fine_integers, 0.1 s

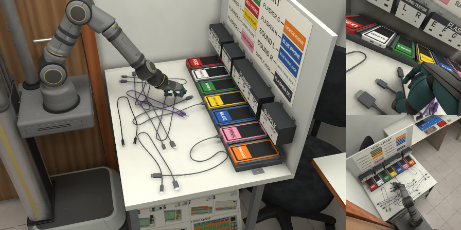R 522 -42 825, 8 30 -95, 96 -27 0, 12, tips 14 22 90, 14 57 92, 6 37 62. Base. Camera 255 -1231 1760, 16 74 -65, 98 -22 -1
52161,-4166,82464,-23355,-17687,-3711,1197,1417,2225,9042,1420,5666,9199,564,3698,6185,0,0,0

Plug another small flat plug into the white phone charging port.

52537,-2571,82242,-23353,-17685,-3714,1064,1417,2325,9042,1420,5466,9099,564,3699,6150,2,6,0
